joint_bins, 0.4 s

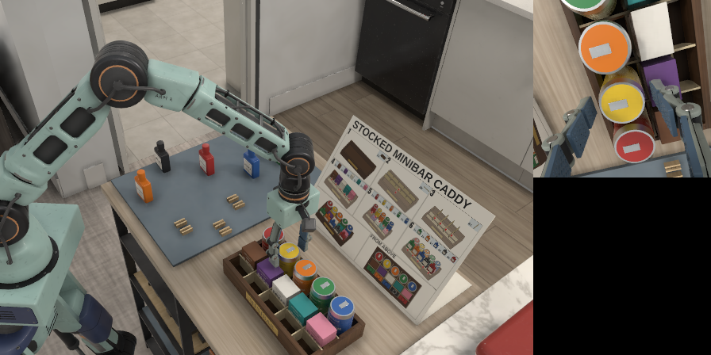R joints -22 42 -15 86 13 54 55, 581 112 982, 0 0 -100, -79 -61 0, 69. Torso joints 418. Base. Camera 541 -671 1909, -1 74 -67, 100 4 2

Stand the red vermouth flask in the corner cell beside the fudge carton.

116 110 125 129 123 144 141 128 128 128 128 128
